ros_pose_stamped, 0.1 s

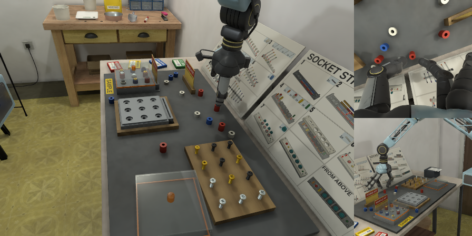R 730 383 78, 1 5 -100, 34 94 5, 29, tips 0 -27 176, 30 125 156, 0 25 178, -30 125 156. Camera 434 -233 483, 19 77 -61, 98 -18 7
pose: {position: {x: 0.7298, y: 0.3829, z: 0.0782}, orientation: {x: 0.174, y: 0.984, z: 0.025, w: 0.001}}
gripper: {position: 0.0287}
thumb: {thumb_x: 0.0000, thumb_y: -0.0274, thumb_z: 0.1759}
index: {index_x: 0.0303, index_y: 0.1252, index_z: 0.1564}
middle: {middle_x: 0.0000, middle_y: 0.0246, middle_z: 0.1780}
ring: {ring_x: -0.0303, ring_y: 0.1252, ring_z: 0.1564}

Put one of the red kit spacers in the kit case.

pose: {position: {x: 0.7301, y: 0.3831, z: 0.0751}, orientation: {x: 0.174, y: 0.984, z: 0.026, w: 0.002}}
gripper: {position: 0.0293}
thumb: {thumb_x: 0.0000, thumb_y: -0.0277, thumb_z: 0.1760}
index: {index_x: 0.0303, index_y: 0.1259, index_z: 0.1564}
middle: {middle_x: 0.0000, middle_y: 0.0252, middle_z: 0.1783}
ring: {ring_x: -0.0303, ring_y: 0.1259, ring_z: 0.1564}
